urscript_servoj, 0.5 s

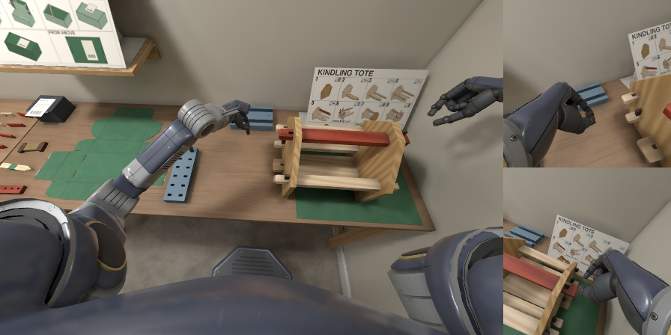R joints 74 67 -39 83 77 -97 1, 468 -441 1199, 0 34 -94, 100 -1 0, 7, tips 15 31 125, 15 62 125, 6 44 74, -10 40 66, -21 39 59. L joints 40 45 -73 104 27 -65 58, 542 48 1058, 14 -43 -89, -99 -4 -14, 0, tips 16 -36 124, 16 -54 126, 7 -45 63, -10 -42 56, -22 -41 51. Torso joints 690. Base. Head 4 60. Camera 100 3 1534, 50 3 -87, 6 -100 0
servoj([1.2993, 1.1753, -0.6826, 1.4509, 1.3509, -1.6972, 0.0233]) # right
rq_move(237) # right
set_thumb([0.015, 0.031, 0.125]) # right
set_index([0.015, 0.062, 0.125]) # right
set_middle([0.006, 0.044, 0.074]) # right
set_ring([-0.010, 0.040, 0.066]) # right
set_little([-0.021, 0.039, 0.059]) # right
servoj([0.7055, 0.7921, -1.2732, 1.8215, 0.4688, -1.1319, 1.0183]) # left
rq_move(255) # left
set_thumb([0.016, -0.036, 0.124]) # left
set_index([0.016, -0.054, 0.126]) # left
set_middle([0.007, -0.045, 0.063]) # left
set_ring([-0.010, -0.042, 0.056]) # left
set_little([-0.022, -0.041, 0.051]) # left
set_torso([0.690])
set_base([0.000, 0.000, 0.0000])
set_head([0.0612, 1.0481])

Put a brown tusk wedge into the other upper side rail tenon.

servoj([1.2997, 1.1758, -0.6817, 1.4526, 1.3522, -1.6985, 0.0250]) # right
rq_move(238) # right
set_thumb([0.015, 0.032, 0.125]) # right
set_index([0.015, 0.063, 0.125]) # right
servoj([0.3295, 0.8728, -1.1913, 1.6731, 0.2524, -1.1429, 1.2735]) # left
set_thumb([0.017, -0.048, 0.121]) # left
set_index([0.019, -0.042, 0.121]) # left
set_ring([-0.011, -0.042, 0.056]) # left
set_little([-0.021, -0.041, 0.051]) # left
set_base([0.000, 0.000, -0.0005])
set_head([0.0584, 1.0469])
